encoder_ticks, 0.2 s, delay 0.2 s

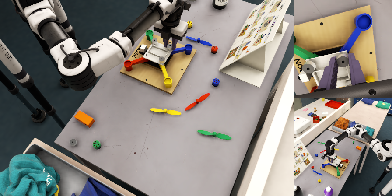R joints 35 92 -87 112 93 -92 -11, 666 169 88, 0 0 -100, 100 -1 0, 21. Torso joints 534. Base. Camera 965 -440 896, -29 40 -87, 87 48 -7
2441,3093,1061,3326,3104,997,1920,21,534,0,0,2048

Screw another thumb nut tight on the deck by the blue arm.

2443,3099,1051,3328,3107,1008,2536,0,537,0,0,2048
